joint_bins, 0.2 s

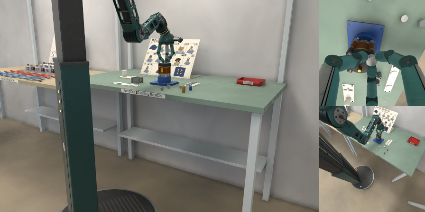R joints -38 23 91 -19 -79 -152, 477 267 1002, -1 0 -100, -99 -14 0, 18, tips 0 -17 151, 15 8 152, -15 9 151. Torso joints 826. Base. Camera -300 -1184 1166, 43 86 -26, 89 -45 0

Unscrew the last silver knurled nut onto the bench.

119 142 107 84 90 212 36 128 126 128 129 129 128 127 129 128 128 128 128 128
